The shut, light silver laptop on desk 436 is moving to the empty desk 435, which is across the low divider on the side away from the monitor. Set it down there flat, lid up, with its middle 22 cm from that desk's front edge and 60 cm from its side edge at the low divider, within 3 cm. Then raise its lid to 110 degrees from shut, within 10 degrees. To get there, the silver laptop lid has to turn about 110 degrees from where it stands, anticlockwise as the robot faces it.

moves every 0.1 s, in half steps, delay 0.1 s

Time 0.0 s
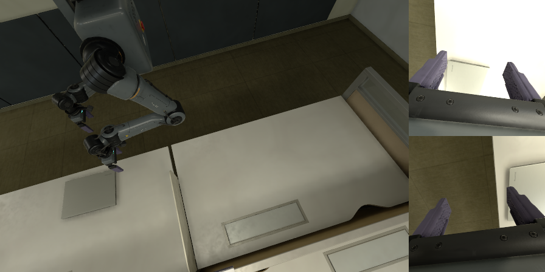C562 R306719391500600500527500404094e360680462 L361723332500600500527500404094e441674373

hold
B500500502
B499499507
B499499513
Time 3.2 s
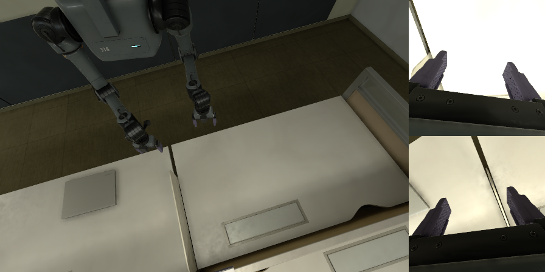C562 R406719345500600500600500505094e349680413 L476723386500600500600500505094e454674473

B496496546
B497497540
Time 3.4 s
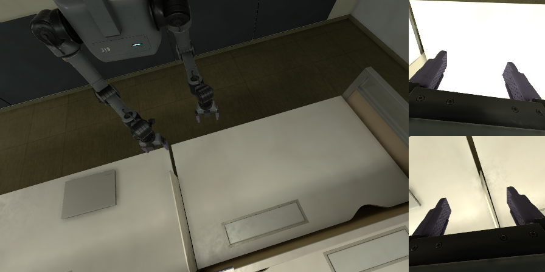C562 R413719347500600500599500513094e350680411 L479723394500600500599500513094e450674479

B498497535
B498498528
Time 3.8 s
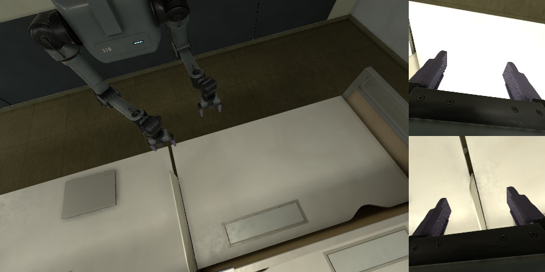C562 R421719351500600500597500523094e353680407 L482723403500600500597500523094e444674486

B499499509
hold
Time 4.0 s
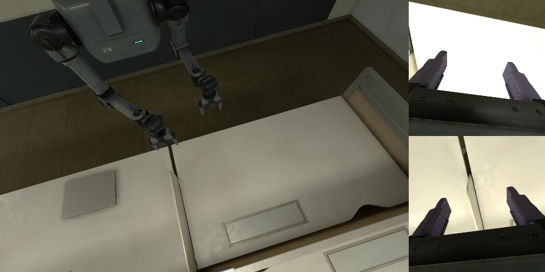C562 R424719352500600500596500526094e353680406 L483723407500600500596500526094e443674487

hold
hold
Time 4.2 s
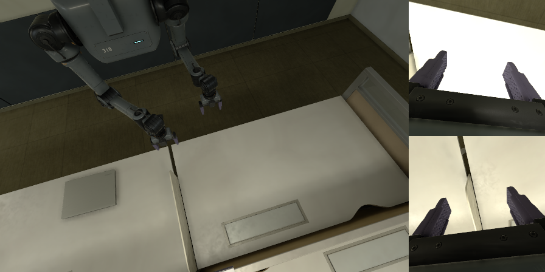C562 R424719352500600500596500527094e353680406 L483723408500600500596500527094e443674488

hold
hold
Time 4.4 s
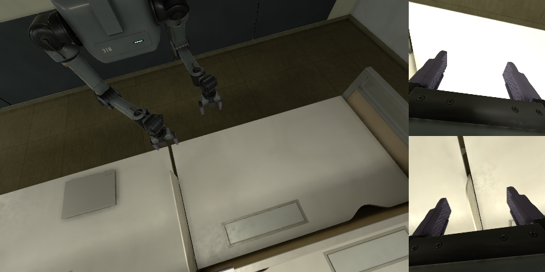C562 R424719352500600500596500527094e353680406 L483723407500600500596500527094e443674488

hold
hold
Re507500508
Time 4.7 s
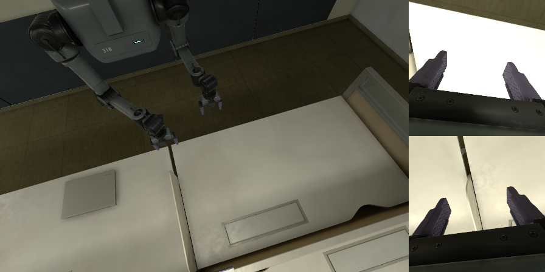C562 R424719352500600500596500527094e353680406 L483723407500600500596500527094e443674488

R493500497500498500500 L498502504
R471498482497492501500 L494508523505500503500
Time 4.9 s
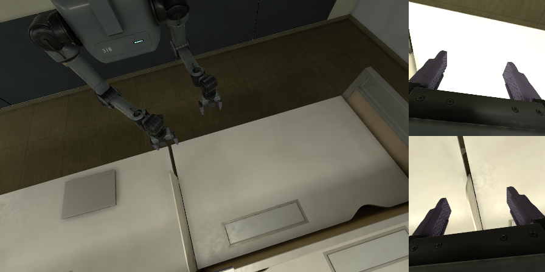C562 R424719352500600500596500527094e354680407 L483723407500600500596500527094e443674488

R445496466494484504500 L487516542510500502500
R423494451491478505500 L483522560514500504500
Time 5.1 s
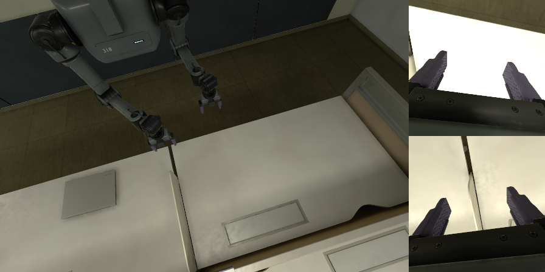C562 R422719351500600499596500529094e353681407 L483723409499600502596500527094e442674489

R413494446490474507500 L480524572515500505500
R406494441490474507500 L478522576518500504500
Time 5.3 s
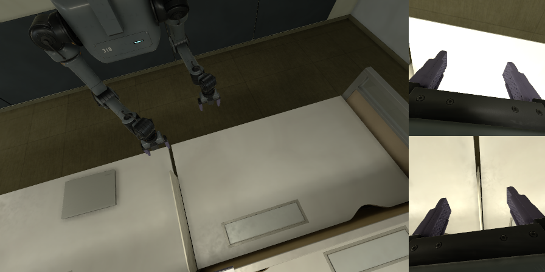C562 R411718344498600495592504540094e349681407 L480727418498600508596500527094e441672493

R406492441490474507500 L478520576518500504500
R409492440490472507500 L480516577517500506500
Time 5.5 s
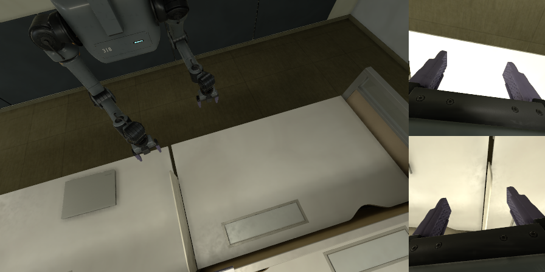C562 R403718339496600492588507546094e344682407 L478728424497599513596500527094e440668497

R406494441490472507500e476502504 L477514578517500506500
R406492441489474506500e484500506 L477512578516500503500
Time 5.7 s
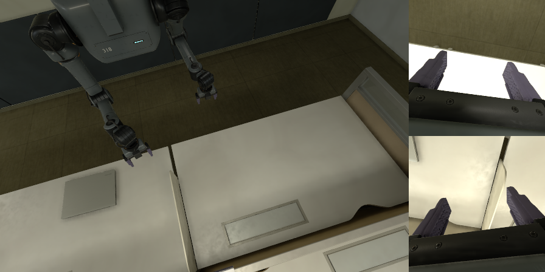C562 R390717331495599487581512557094e340682407 L475731435494598521596500527094e438665502

R408492442489474506500 L479508578518500504500
R408492442490474507500 L479506578517500506500
